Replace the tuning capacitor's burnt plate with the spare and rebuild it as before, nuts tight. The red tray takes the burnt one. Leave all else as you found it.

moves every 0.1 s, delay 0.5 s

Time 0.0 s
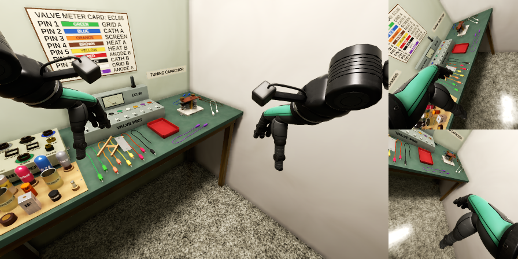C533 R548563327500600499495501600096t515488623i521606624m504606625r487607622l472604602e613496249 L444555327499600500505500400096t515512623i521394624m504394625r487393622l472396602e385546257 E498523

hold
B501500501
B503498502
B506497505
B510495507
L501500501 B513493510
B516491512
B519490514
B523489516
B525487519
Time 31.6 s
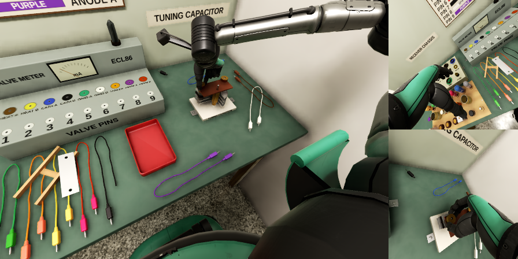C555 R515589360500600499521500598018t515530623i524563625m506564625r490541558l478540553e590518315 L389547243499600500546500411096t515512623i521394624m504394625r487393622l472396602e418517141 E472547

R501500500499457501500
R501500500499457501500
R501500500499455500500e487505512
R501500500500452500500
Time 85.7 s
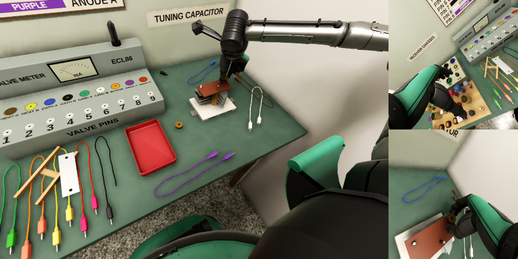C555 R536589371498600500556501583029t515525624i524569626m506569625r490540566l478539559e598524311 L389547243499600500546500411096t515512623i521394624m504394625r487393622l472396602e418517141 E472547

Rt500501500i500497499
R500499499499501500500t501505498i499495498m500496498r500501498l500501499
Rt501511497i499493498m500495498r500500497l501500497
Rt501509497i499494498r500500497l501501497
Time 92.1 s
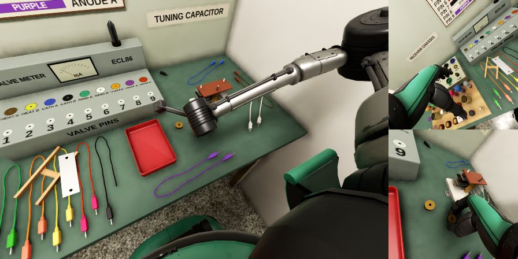C555 R514611327500600500529500596018t514529624i523563625m506563625r490543556l478542551e584530320 L389548243499600500546500411096t515512623i521394624m504394625r487393622l472396602e418517141 E472547

Rt500498500i500502500m500502500
Rt500498500i500502500m500502500
Rt500497500i500503500m500503500
Ri500504500r500499502l500499501
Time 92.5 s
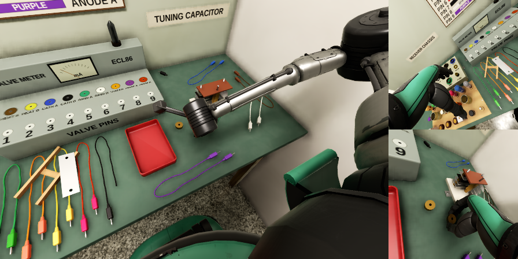C555 R514612327500600500529500596019t514529624i524563626m506564625r490543556l478542551e584530320 L389548243499600500546500411096t515512623i521394624m504394625r487393622l472396602e418517141 E472547

Rt501499500r500498506l501498505
R500495500r500499504l500499503
R500486500t501500500m500501500r500499503l501499505
R501475502t500495500i500505500m501506500r500499505l501499504
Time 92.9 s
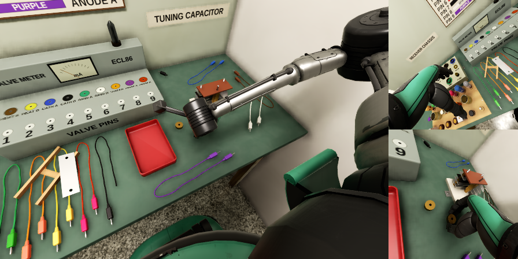C555 R514612327500600500529500596024t514527624i524565626m506566625r490543556l478542551e584530320 L389548243499600500546500411096t515512623i521394624m504394625r487393622l472396602e418517141 E472547

R502464504500498500500t500489500i500510500m501511500e515486492
R504458510500493500500t500485500i500515500m500515500r500500504l500499502e524485486
R507457518500488500500t500487500i500513499m500513500l500500501e530486480
R509462524500485500500l500500501
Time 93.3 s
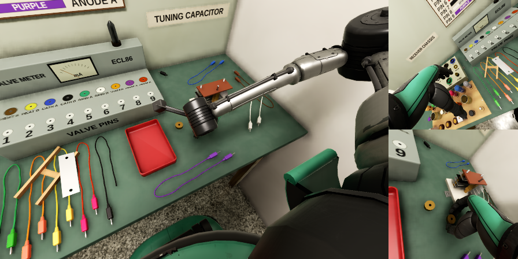C555 R514610327500600500529500596028t515525624i524569626m506568625r490541560l478540555e584530320 L389548243499600500546500411096t515512623i521394624m504394625r487393622l472396602e418517141 E472547

R510469526500483500500i500503500
R510475527500483500500
R511482526500483500500
R511487527500482500500
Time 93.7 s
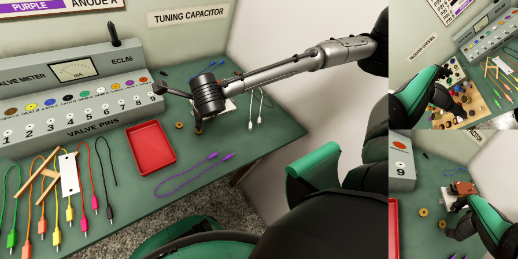C555 R515596330500600500523500597053t515513624i524581626m506581625r490540565l479539559e590526316 L389548243499600500546500411096t515512623i521394624m504394625r487393622l472396602e418517141 E472547

R510490527500482500500
R510494527500482500500
R510498527501483500500
R511503526501483500500
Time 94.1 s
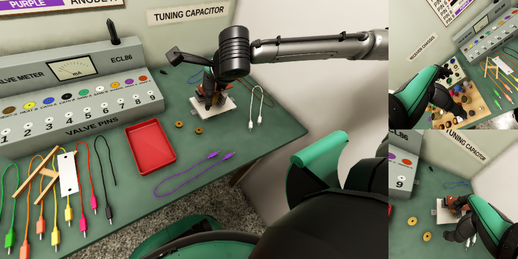C555 R519583340500600500501500600063t515508624i524586626m506586625r490540566l479539559e603524306 L389547243499600500546500411096t515512623i521394624m504394625r487393622l472396602e418517141 E472547

R510508524501484500500
R509515520500487500500
R506522515500490500500
R503524508
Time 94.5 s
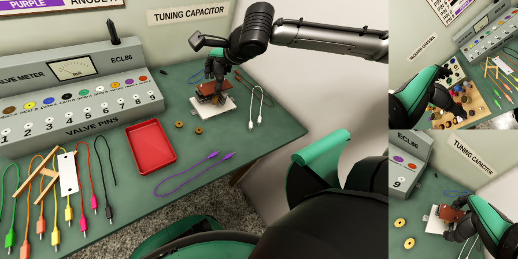C555 R523580351500600499476501597063t515508624i524586626m506586625r490540566l479539559e610527299 L389547243499600500546500411096t515512623i521394624m504394625r487393622l472396602e418517141 E472547

R501519503501498501500
R500512500
R500507500500500500500
R500504500
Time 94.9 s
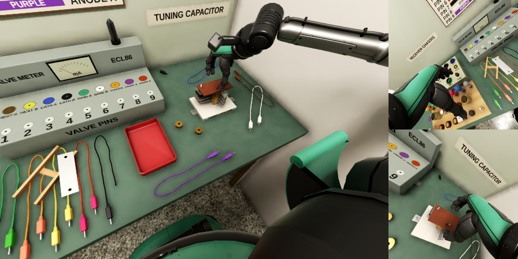C555 R527584360500600499457501590063t515508624i524586626m506586625r490540566l479539559e612529297 L389547243499600500546500411096t515512623i521394624m504394625r487393622l472396602e418517141 E472547

R500502500
hold
hold
hold
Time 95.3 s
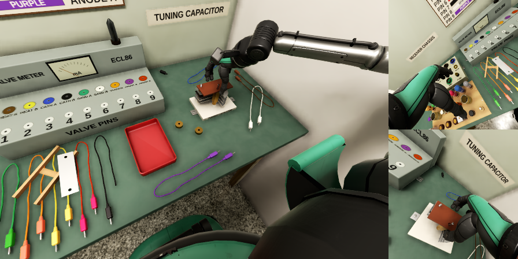C555 R527591362499600500454500589063t515508624i524586626m506586625r490540566l479539559e612530297 L389547243499600500546500411096t515512623i521394624m504394625r487393622l472396602e418517141 E472547

R500499501t500506500i500495500m500494500
Ri500490500m500489500
R499500501i500490500m500493500
Rt501500500i500495500m500499500
R500500500t501505500i500500499m500499500
Rt501513499i499497499m500496499r500500498l500500498
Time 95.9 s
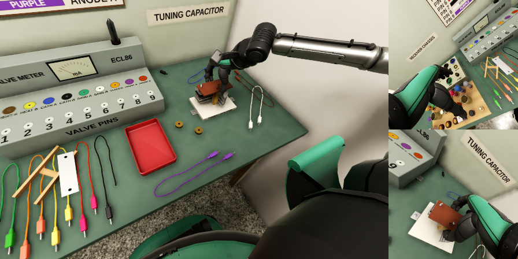C555 R527592362499600499454500589063t515508624i524586626m506586625r490540566l479539559e612530297 L389547243499600500546500411096t515512623i521394624m504394625r487393622l472396602e418517141 E472547

Rt501519498i499494499m500492498r500500497l501500497
Ri499492499
Rt501518498i499490499m500490498r500500497l501501497
Rr500500497
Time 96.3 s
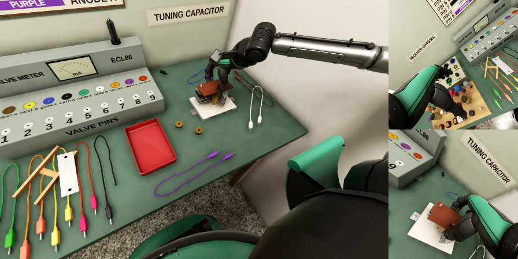C555 R527592362499600499454500589053t515511624i524579626m506580625r490540566l479539559e612530297 L389547243499600500546500411096t515512623i521394624m504394625r487393622l472396602e418517141 E472547

Rl500500498
Rt501518497i500491499m499491498r500500497l500500498
hold
Rr500501497l500501498
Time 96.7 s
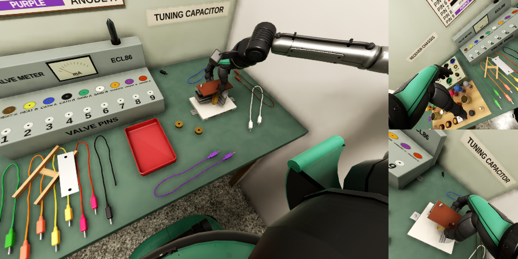C555 R527592362499600499454500589051t515513624i523580625m507580625r490540563l479539557e612530297 L389547243499600500546500411096t515512623i521394624m504394625r487393622l472396602e418517141 E472547

hold
hold
R500495500r500501499l500501499
R500489500
